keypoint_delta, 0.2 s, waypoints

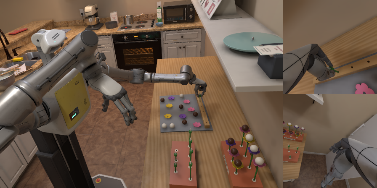R -123 428 578, 0 100 0, 81 0 -59, 104, tips 9 -10 133, 25 112 135, 7 113 135, -11 113 131. L 345 879 1315, 0 100 0, -99 0 -15, 5, tips 16 -33 134, 17 -61 136, 7 -48 69, -11 -45 61. Base. Camera 1776, -6 53 85, 99 11 0

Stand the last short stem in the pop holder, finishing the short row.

R500500500500500500500500500t500500500i500500500 L500488500504500502494500500t501491498i501508498m500501500r500500500 B500500500
